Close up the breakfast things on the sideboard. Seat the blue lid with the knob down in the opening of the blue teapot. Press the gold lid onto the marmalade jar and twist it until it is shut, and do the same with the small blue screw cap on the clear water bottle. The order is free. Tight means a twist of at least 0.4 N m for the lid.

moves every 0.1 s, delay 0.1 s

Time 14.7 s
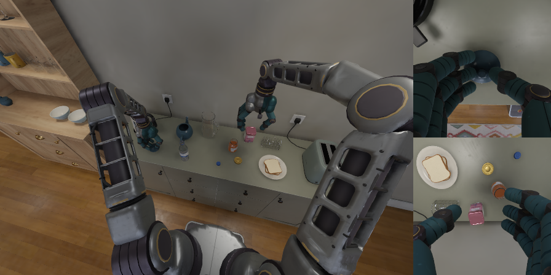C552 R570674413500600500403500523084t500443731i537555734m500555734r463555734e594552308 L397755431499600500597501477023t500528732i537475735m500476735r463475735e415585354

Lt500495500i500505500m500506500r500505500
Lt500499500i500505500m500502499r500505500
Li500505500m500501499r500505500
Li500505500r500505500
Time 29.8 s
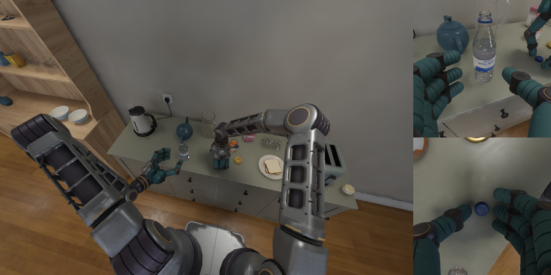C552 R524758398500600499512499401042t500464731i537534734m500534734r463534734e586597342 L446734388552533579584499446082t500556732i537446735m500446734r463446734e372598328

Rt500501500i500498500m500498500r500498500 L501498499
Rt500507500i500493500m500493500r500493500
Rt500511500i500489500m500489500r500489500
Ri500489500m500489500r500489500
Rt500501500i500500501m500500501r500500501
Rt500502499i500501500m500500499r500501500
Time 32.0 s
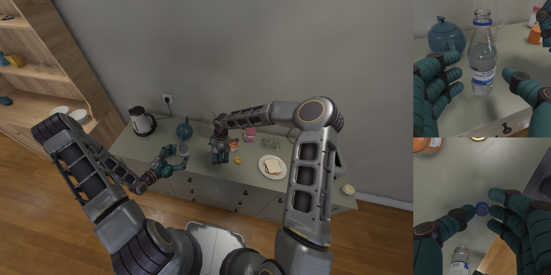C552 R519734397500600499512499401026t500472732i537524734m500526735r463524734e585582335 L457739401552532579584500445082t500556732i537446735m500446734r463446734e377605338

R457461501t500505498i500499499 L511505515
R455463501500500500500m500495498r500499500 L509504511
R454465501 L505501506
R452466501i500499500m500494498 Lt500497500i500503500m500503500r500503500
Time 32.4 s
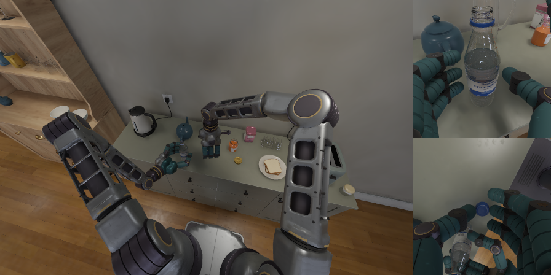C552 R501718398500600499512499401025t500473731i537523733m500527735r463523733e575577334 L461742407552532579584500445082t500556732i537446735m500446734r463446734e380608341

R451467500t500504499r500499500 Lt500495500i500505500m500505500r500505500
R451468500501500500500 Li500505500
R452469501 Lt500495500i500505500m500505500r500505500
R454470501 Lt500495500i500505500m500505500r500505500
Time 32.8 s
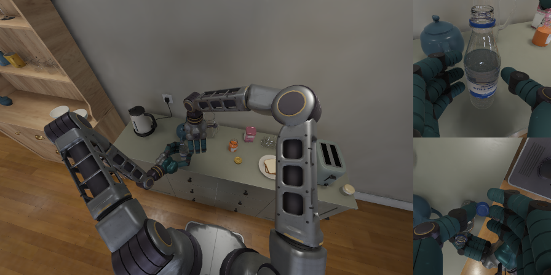C552 R481705399500600499512499401025t500473731i537522733m500527734r463522733e560575335 L461742408552533579584500445074t500552732i537451735m500450735r463450735e380607341

R460473501 Lt500495500i500505500m500505500r500505500
R468477500 Lt500495500i500505500m500505500r500505500
R478483499 Lt500495500i500505500m500505500r500505500
R486488499 Lt500495500i500505500m500505500r500505500
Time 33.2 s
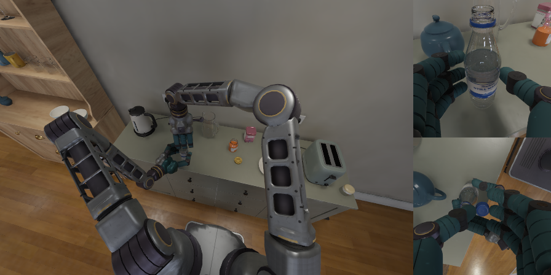C552 R465695399500600499512499401025t500473731i537522733m500527734r463522733e550575335 L461742408552533579584500445063t500547732i537456735m500456735r463456735e381607341

R494493499 Lt500495500i500505500m500505500r500505500
Rt500501500i500501501m500495499r500501501 Lt500499500i500505500m500500499r500501500
Ri500502501r500502501 Li500505500m500499500
Rt500501500m500496499 Li500505500r500499500
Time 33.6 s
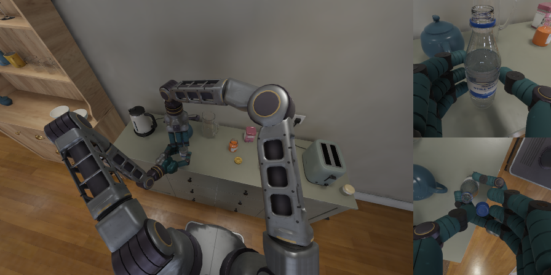C552 R462693399500600499512499401026t500473731i537523734m500526735r463523734e548574335 L461742408552533579584500445059t500545732i537462735m500458734r463459735e380607341

Rm500496499 Li500505500
Rr500499500 Lt500495499i500501500m500502500r500503500
Lt500487497i500505499m500506499r500507499
Lt500480494i500508497m500509497r500510497
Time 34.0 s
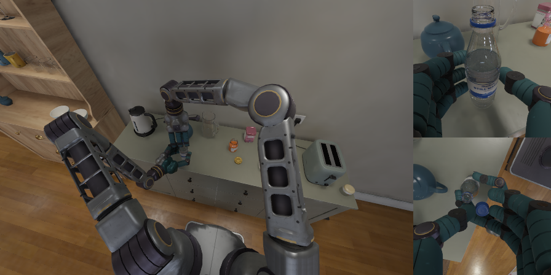C552 R462693399500600500512500401026t500472732i537523734m500526735r463523734e549574335 L461742408552533579584500445058t500544732i537464735m500458735r463459735e380607341

Lt500479494i500510497m500510498r500510497
Lt500480494i500511497m500510498r500511497
R501499500
R500502504
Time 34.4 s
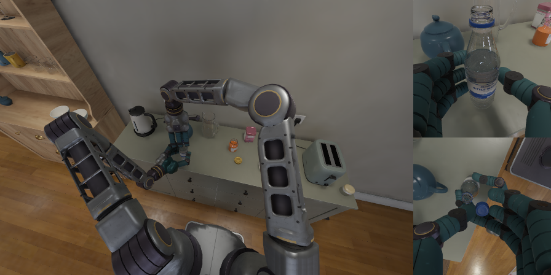C552 R462693399500600500512500401026t500472732i537523734m500526735r463522734e549574335 L461742408552533579584500445054t500542731i537466734m500460734r463460734e380607341

R500506509
R499510515501500500500
R498513518
R498513516
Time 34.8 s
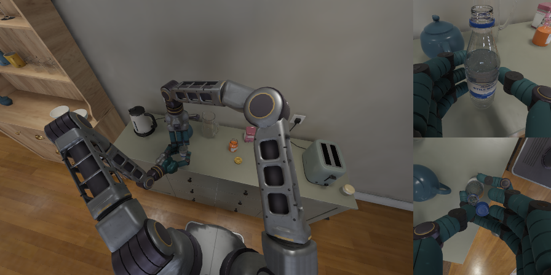C552 R461697406500600499512499401026t500472732i537523734m500526735r463522734e545580338 L461742408551533579584500445054t500542731i537466734m500460734r463460734e380607341

R499512511t500503499i500499500m500495499
R500509506t500504499
R501507502
R501505499
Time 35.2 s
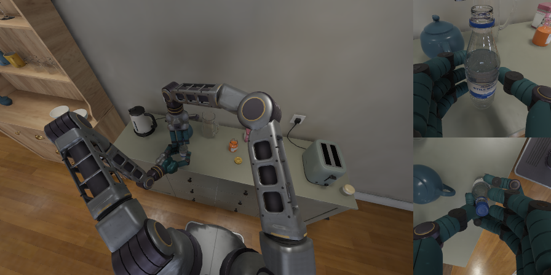C552 R460702409500600500512499401025t500472732i537523734m500526735r463522734e543584340 L461742407552533579584500445054t500542731i537466734m500460734r463460734e380607341

R501504498t500502499
R501501498
hold
hold
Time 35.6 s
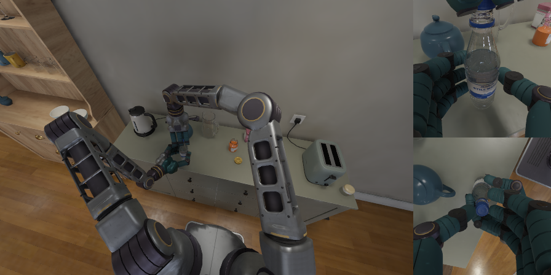C552 R460704409500600500512500401025t500472732i537523734m500526735r463522734e543584340 L461742407552533579584500445054t500542731i537466734m500460734r463460734e380607341

hold
R501500499
R501501499
R501502499
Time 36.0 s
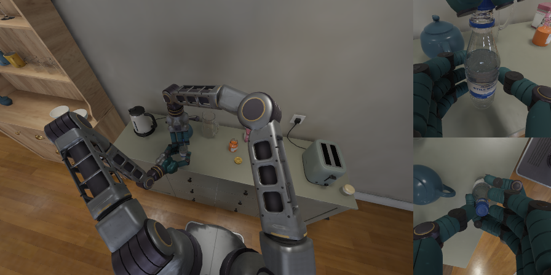C552 R460704409500600500512500401025t500472732i537523734m500526735r463522734e543585340 L461742408552533579584500445054t500542731i537466734m500460734r463460734e380607341

R501502498
R501502498
R501501498
R501500499
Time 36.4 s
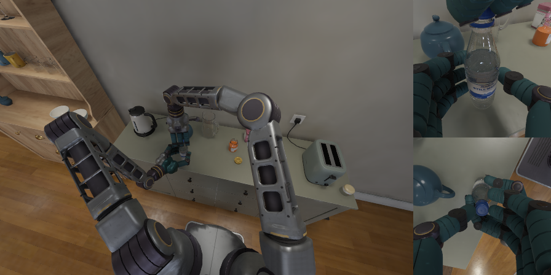C552 R460706409500600500512500401024t500473731i537523734m500525735r463522734e543585340 L461742408552533579584500445054t500542731i537466734m500460734r463460734e380607341

R501500499t500502500
hold
Rt500503500i500499500
hold
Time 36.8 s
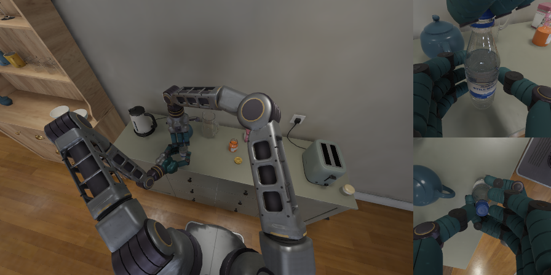C552 R460706410500600500512500401024t500473731i537522734m500525735r463522734e543585341 L461742408552533579584500445054t500542731i537466734m500460734r463460734e380607341

hold
R501500498500504500500m500495498
R501500498500513500500
R501500498500522500500
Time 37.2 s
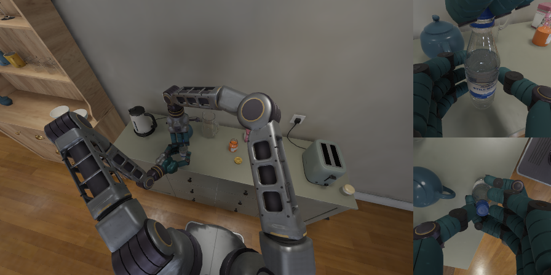C552 R460706410500600501503501400024t500474732i537522734m500526735r463522734e543585340 L461742408552533579584500445054t500542731i537466734m500460734r463460734e380607341

R501500498500528500500
R501500498500531500500
R501500498500533500500
R501499498500533500500
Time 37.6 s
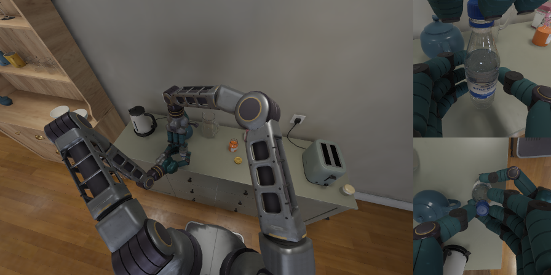C552 R460706409500600501460500408024t500474732i537522734m500526735r463522734e540581338 L461742408552533579584500445054t500542731i537466734m500460734r463460734e380607341

R501499498500533500500
R501500498499533500500
R501500498499532499500
R501500499500532499500
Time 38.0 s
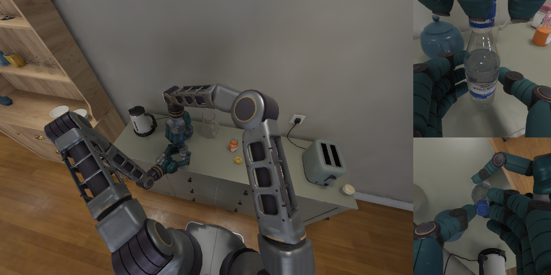C552 R460706409500600500421500438024t500474732i537522734m500526735r463522734e537579336 L461742408552533579584500445054t500542731i537466734m500460734r463460734e380607341

R500500498500533500500
R501500498500533500500
R501500499500533500500
R501499499500533500500
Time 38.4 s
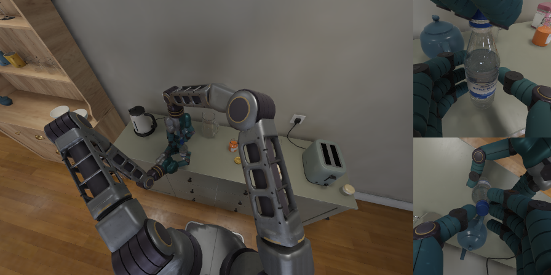C552 R460706409500600500401500484024t500474732i537522734m500526735r463522734e532576334 L461742408552533579584500445054t500542731i537466734m500460734r463460734e380607341

R501499499500533500500
R501500499500533500500
R501499499500533499500
R501499499500533499500
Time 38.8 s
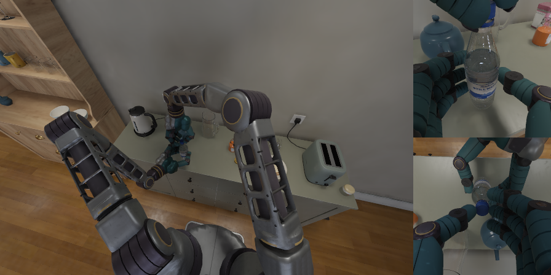C552 R460706409500600500406500533024t500474732i537522734m500526735r463522734e528574331 L461742408552533579584500445054t500542731i537466734m500460734r463460734e381607341

R501500498500532500500
R501500499500532500500
R501500499500533500500
R501500499501533500500
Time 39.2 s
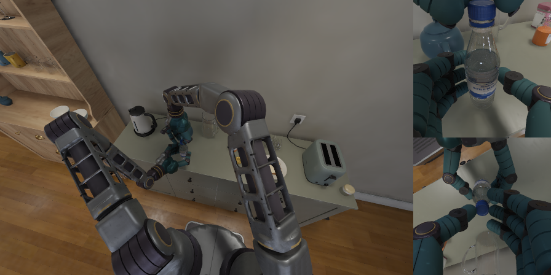C552 R460706409500600500433500574024t500474732i537522734m500526734r463522734e523572329 L461742408552533579584500445054t500542731i537466734m500460734r463460734e381607341

R502499499501533500500
R502499499500532500500
R502500499500532500500
R501500499500533499500
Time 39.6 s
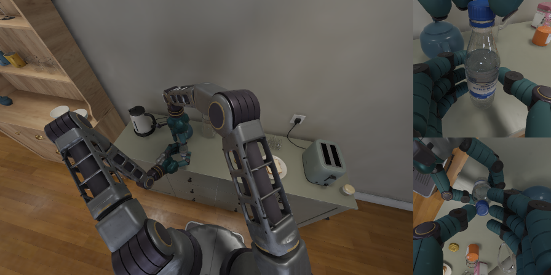C552 R460706409499600500476500597024t500474732i537522734m500526734r463522734e519570326 L461742408552533579584500445054t500542731i537466734m500460734r463460734e381607341

R501500499500533499500
R501500499501532500500
R502499499501532500500
R503500499501533500500
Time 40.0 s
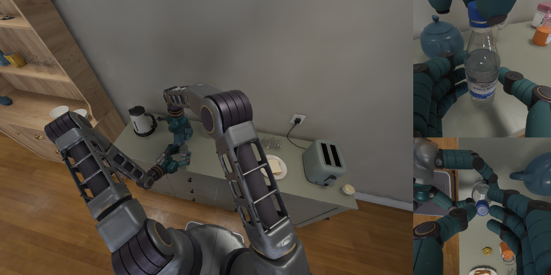C552 R460706409500600500525500597024t500473732i537522734m500526734r463522734e514570323 L461742408552533579584500445054t500542731i537466734m500460734r463460734e381607341

R502500500500533500500
R502500499500533500500
R502500499500533499500
R502499499501530499500
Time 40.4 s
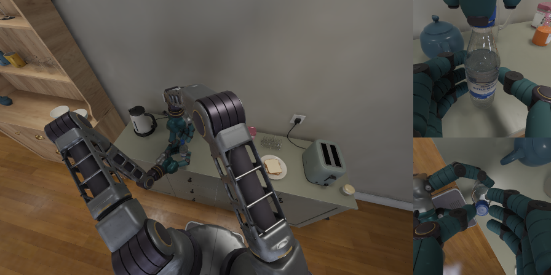C552 R460706410499600500569501573024t500473732i537522734m500525734r463522734e508570321 L461742408552533579584500445054t500542731i537466734m500460734r463460734e381607341

R502500499501525499500
R502500499501516500500
R502500499500507500500t500503499
hold
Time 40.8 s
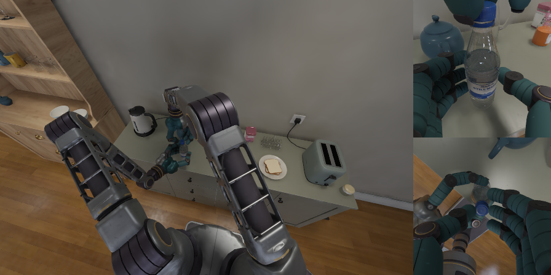C552 R460706410499600500585501552024t500473732i537522734m500525734r463522734e506570319 L461742408552533579584500445054t500542731i537466734m500460734r463460734e381607341

Lt500482496i500511497r500511498
hold
R501498498500500500500
hold
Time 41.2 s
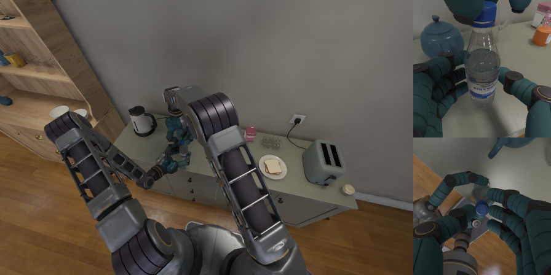C552 R460706410499600500585501552024t500473732i537522734m500525734r463522734e506570319 L461742408552533579584500445054t500542732i537466734m500460734r463461735e381607341

hold
R501499499r500499500
Rt500502499m500497499
R502500499t500501500m500499500r500500499
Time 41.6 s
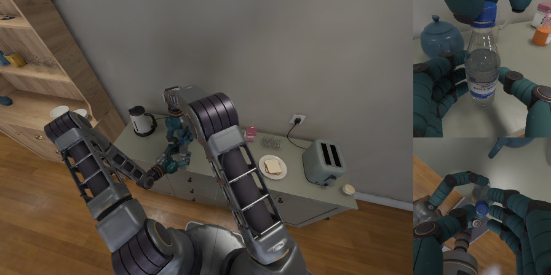C552 R460706410499600500585501552024t500473732i537522734m500525734r463522734e506570319 L461742408552533579584500445054t500542732i537466734m500460734r463461735e381607341

R502500498501499499500t500499500i500501500m500501500r500501500
Rt500498500i500502500m500502500r500503500
Rt500498500i500503500m500503500r500504501
Rt500497500i500504500m500503500r500504500
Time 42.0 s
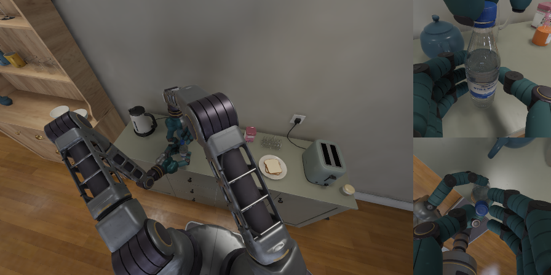C552 R460707410500600500585500553027t500471732i537523734m500527734r463524734e505570319 L461742408552533579584500445054t500542732i537466734m500460734r463461735e381607341

Rt500492500i500509500m500507500r500508500
Rt500491500m500505500r500508500
Rt500492500i500507500
Rt500498500
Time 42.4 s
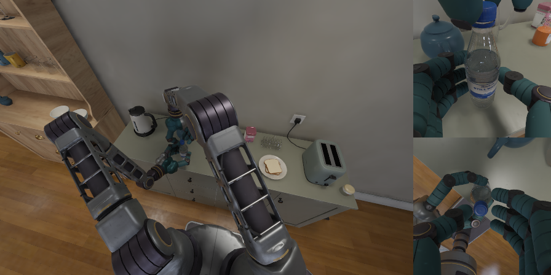C552 R460707410500600500585500553041t500463732i537532734m500533734r463532734e505570319 L461742408552533579584500445054t500542732i537466734m500460734r463461735e381607341

hold
Rt500502500
hold
hold
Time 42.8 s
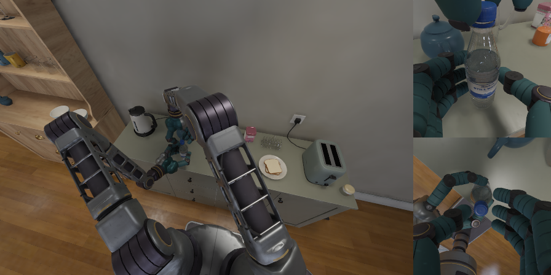C552 R460707410500600500585500553040t500464732i537533734m500533734r463533734e505570319 L461742408552533579584500445054t500542732i537466734m500460734r463461735e381607341

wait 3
R501499497
R502501495
R503502492
R503502491
R503501493
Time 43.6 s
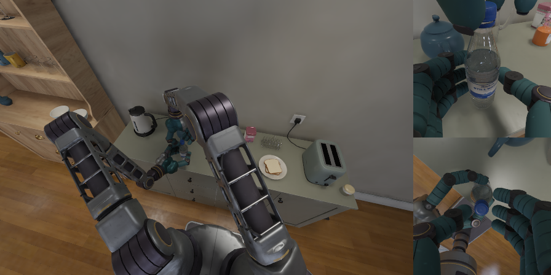C552 R461708408500600500585500553040t500464732i537533734m500533734r463533734e505568318 L461742407552533579584500445054t500542732i537466734m500460734r463461735e381607341

R502500495
hold
hold
Rt500502500i500499500m500499500r500499500
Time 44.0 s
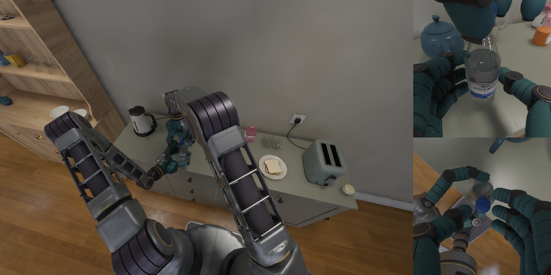C552 R461709406500600501585500553040t500464732i537533734m500533734r463533734e505568318 L461742408552533579584500445054t500542732i537466734m500460734r463461735e381607341

Rt500507500i500494500m500493500r500494500
Rt500512500i500489500m500488500r500489500
Rt500512500i500489500m500488500r500489500
Rt500503500i500499500m500499500r500499500
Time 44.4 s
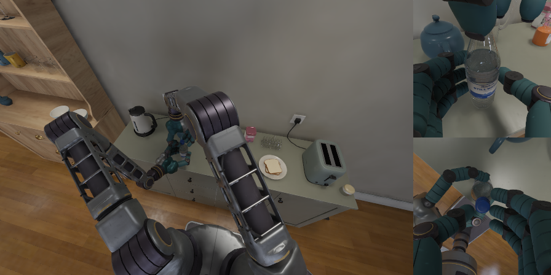C552 R461709407500600500585500553023t500473732i537524734m500525735r463524734e505568318 L461742408552533579584500445054t500542732i537466734m500460734r463461735e381607341

Rt500504497i500501499m500498498r500501499
Rt500510494i500498498m500494496r500499498
Rt500516492i500493497m500490496r500494497
Rt500515494r500494498
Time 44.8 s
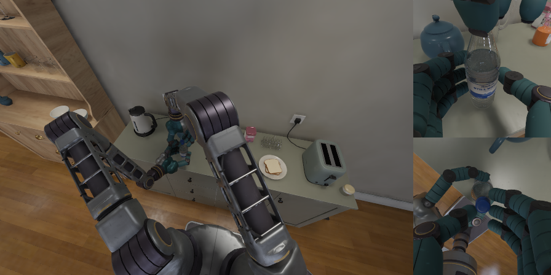C552 R461709406500600500585500553021t500477730i537522733m500526734r463522732e505568318 L461742408552533579584500445054t500542732i537466734m500460734r463461735e381607341

Rt500514495i500494499m500488497r500494499
Rm500486496
Rt500513495i500497499m500484495r500496499
Rt500515495i500496499m500483495
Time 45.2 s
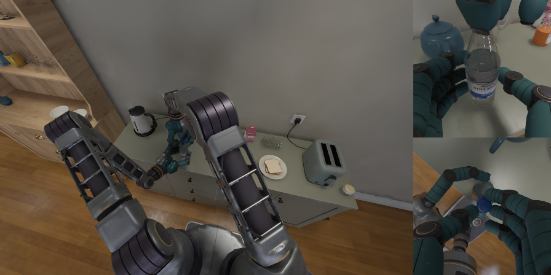C552 R461709406500600500585499553019t500479729i537517732m500526735r463517731e505568318 L461742408551533579584500445054t500542732i537466734m500460734r463461735e381607341

Rm500482494r500497499
Rt500515494i500496499r500498500
R501497499500503500500t500516494i500496499m500481494r500498500
R501497499500509500500i500495499r500498500
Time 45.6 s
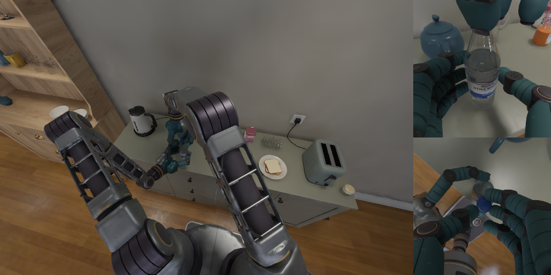C552 R461709406501600500586499552019t500479730i537516732m500526735r463514731e505568317 L461742408551533579584500445054t500542732i537466735m500460734r463461735e381607341

R500497499500514500500
R499497498500516500500m500480494
R499498498501517500500
R500498499501516500500
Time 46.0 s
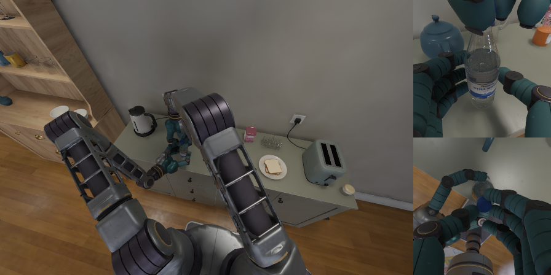C552 R460709406501600500595499531019t500479730i537515732m500526735r463512730e502569316 L461742408552533579584500445054t500542732i537466735m500460734r463461735e381607341

R499498499500516500500
R500498499500517500500t500511496i500499499m500483494r500502501
R499498499501517500500t500513495i500498499m500482494r500501501
R499498499501516500500t500515495i500497499m500481494r500500501
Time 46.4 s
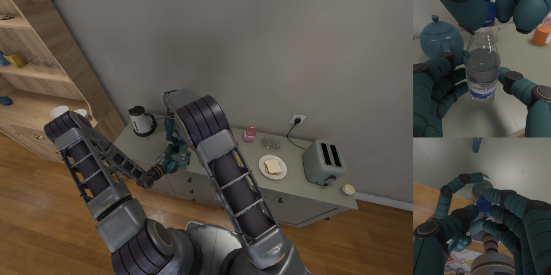C552 R460709406501600500600499507019t500479730i537515732m500526735r463513731e499569315 L461742408552534579583500445054t500542732i537466735m500460734r463460735e381606341

R500498499500516500500t500516494r500499500
R500498500500517500500t500515494
R500498500501517500500t500513495
R500498499501517500500
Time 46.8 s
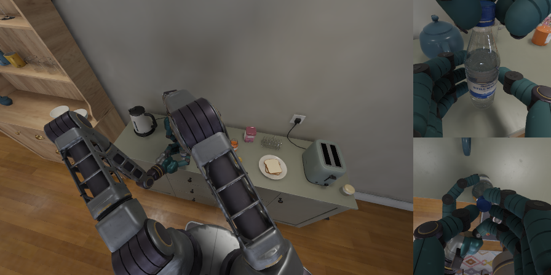C552 R459709407501600500599499483018t500480731i537515732m500526736r463513731e496570313 L461742408552534579583500445054t500542732i537466735m500460734r463460735e381606341

R500498499501517500500t500511496i500498499m500482494r500501500 L501498498501499499500
R500498500500517500500i500499499
R500498501500517500500t500510496m500483494r500502500
R500498501501517500500i500501500
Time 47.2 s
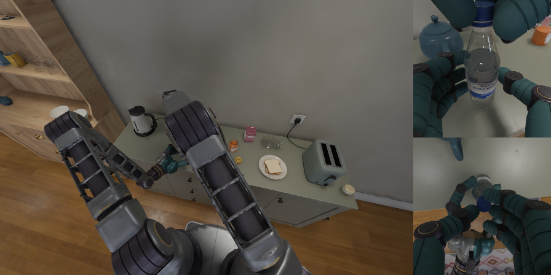C552 R458709407500600500592499460018t500480731i537513731m500526736r463514731e493572313 L462742408553533578583500444054t500542732i537466735m500460735r463460735e381607341

R500497500501515500500r500501501
R502498498500495500500 L501498499500500500500i500512495r500511497
L501498499
hold
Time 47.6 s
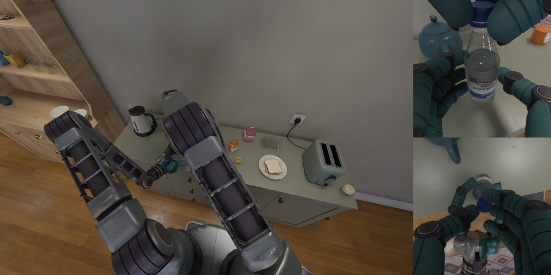C552 R458709407500600500591499459019t500480731i537513731m500527736r463515732e493572313 L462742408553534578582500443054t500542732i537466734m500460734r463460735e381606341

hold
R500498498
Rt500505498i500501500m500489497 Lt500490498i500506498m500505499r500506499
Rt500501500i500501500m500499500 Lt500499500i500501500m500501500r500501500
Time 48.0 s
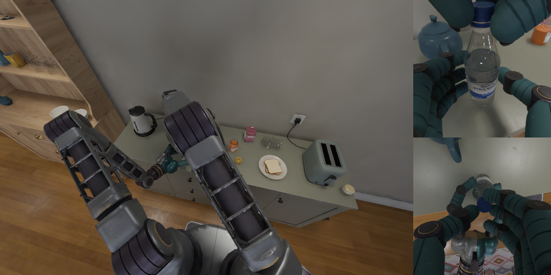C552 R458709407500600500591499459019t500479731i537513731m500527736r463515732e493572313 L462742408553534578583500444054t500542732i537466734m500460734r463460735e381606341

Rt500499500m500501500r500501500 Lt500501500i500499500m500499500r500499500
Rt500499500i500502500m500501500r500502500 Lt500501500i500499500m500498500r500498500
Rt500498499i500503500m500501499r500503500 Lt500501500i500498500m500498500r500498500
Rt500497499i500504500m500502499r500504500 Lt500502500i500498500m500498500r500498500
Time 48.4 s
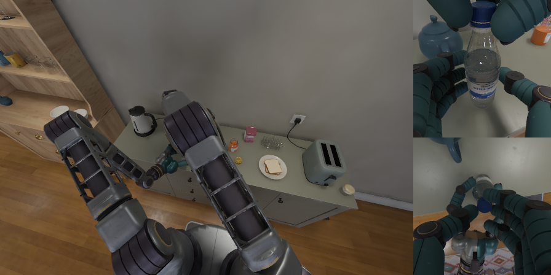C552 R458709407500600500591500459024t500477731i537514731m500530736r463516732e493572313 L462742408553533578583500444059t500545732i537463735m500457735r463458735e381606341

Rt500490500i500513502m500506499r500511501 Lt500508500i500488500m500493500r500492500
Rt500484501i500519503m500510499r500515502 Lt500514500i500484500m500489500r500489500
Ri500517503m500506499r500514502 Lt500510500m500492500r500492500
Rt500493501i500509502m500500499 Lt500505500i500493500
